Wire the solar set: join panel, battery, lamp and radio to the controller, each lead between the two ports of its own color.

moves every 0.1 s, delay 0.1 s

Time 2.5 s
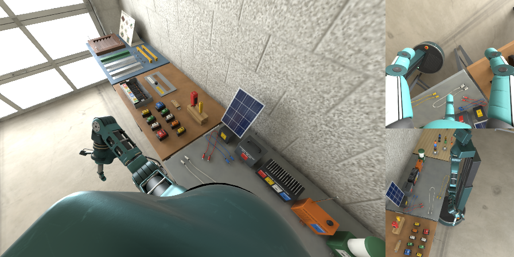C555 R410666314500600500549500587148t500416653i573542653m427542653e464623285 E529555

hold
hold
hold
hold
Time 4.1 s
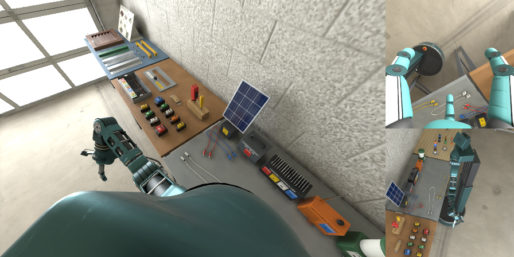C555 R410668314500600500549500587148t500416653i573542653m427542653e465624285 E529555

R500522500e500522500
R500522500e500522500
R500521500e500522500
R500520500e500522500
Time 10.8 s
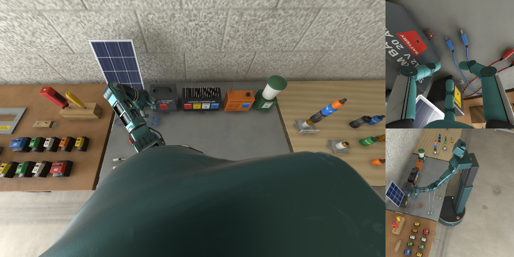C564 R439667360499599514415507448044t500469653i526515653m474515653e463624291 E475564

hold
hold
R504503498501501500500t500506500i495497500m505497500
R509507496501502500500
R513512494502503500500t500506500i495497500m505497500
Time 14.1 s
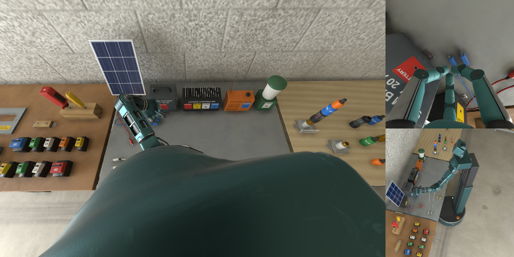C564 R447676356500598517412509454002t500491653i509505653m491505652e469631284 E475564

R502493493495495500500t500505500m504498500
R502492492494494500500i496497500m504498500
R502496495496496499500t500504498i495497497m504498498
Rt500506497i493496496m506497496
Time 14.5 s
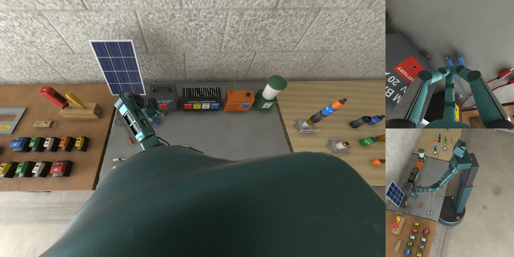C564 R448674353500599511415506448000t500492653i507504654m493504653e469631285 E475564

R500500500500500500500
Rm506497497
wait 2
R500500498499501500500t500501499i498499498m502499499
R499501497498501500500t500491499i507504499m493504499
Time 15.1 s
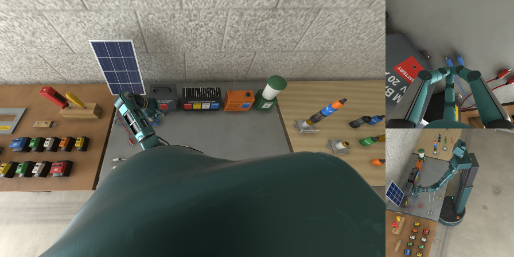C564 R448674353500599511415506448000t500493653i507504653m493504653e469631285 E475564

R498501496497501500500t500484499i514508499m487508499
R499501496497501500500t500485500m487508500
R499500496498502500500
R499500496498502500500
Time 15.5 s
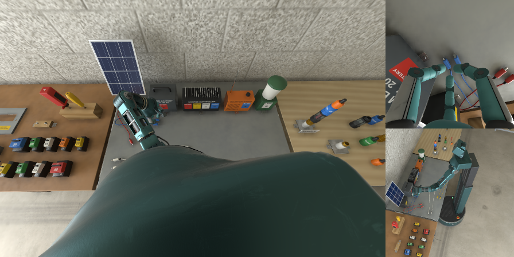C564 R447674351500600507414504450029t500476653i520511652m480511652e469631285 E475564

R499500496497502500500
R499501496497502500500
R499501496497502500500
R499501496497501500500
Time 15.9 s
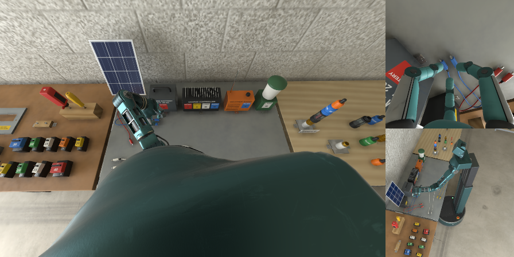C564 R447674350500600504412502452032t500476653i521512652m479512652e468630286 E475564

R500501496497501500500
R500502496498501500500
R499505497499501500500
R499510498
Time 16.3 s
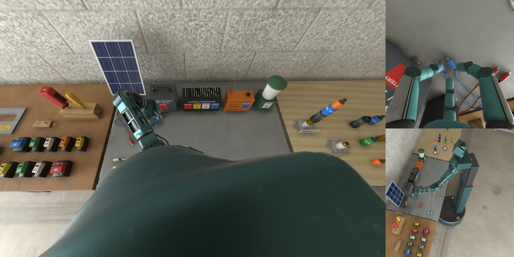C564 R447675348500600501412501453032t500476653i521512652m479512652e468630286 E475564

R500513500
R501514500
R501512500
R500511500
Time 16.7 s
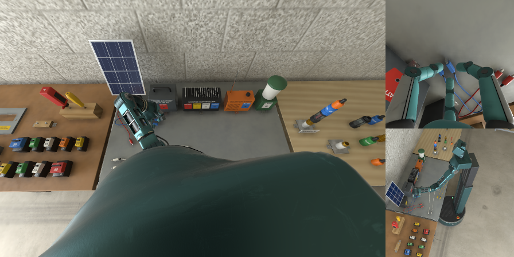C564 R447681348501600500411501453032t500476653i521512652m479512652e469630286 E475564

R500508500
R500507500t500503500i499499500m502499500
R500505501t500506500i496498500m504498500
Rm504498500
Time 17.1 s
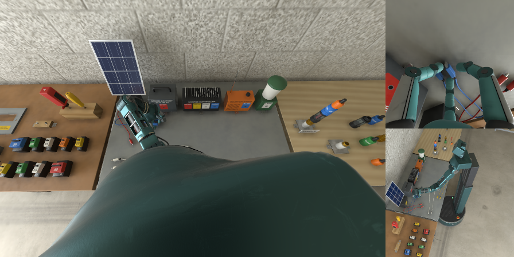C564 R447683348500600500411501453030t500477653i520512652m480512652e469630285 E475564

Rt500505500i496498500m504497500
R500500501t500505500i496498500m504497500
Rt500506500i496498500m504497500
Rt500506500i496498500m505497500
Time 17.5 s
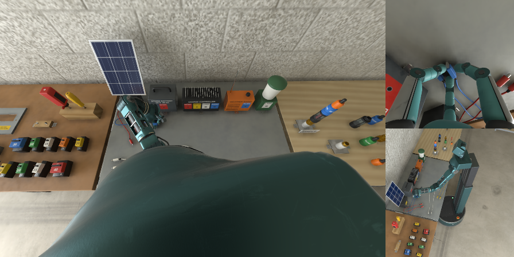C564 R447684348500600500411501454018t500484653i516509652m485509653e468630286 E475564

Rt500506500i499500500m505497500
Rt500500499m505497500
Rm506497499
Rm506497499
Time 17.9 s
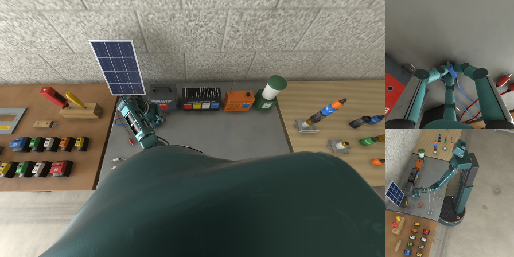C564 R447684348500600500411501454012t500488653i516509653m489506653e468630286 E475564

R500501500m506497499
Ri498499499m502499499
Rt500504498i493496496m506497496
Rt500508497i488493494m510494493
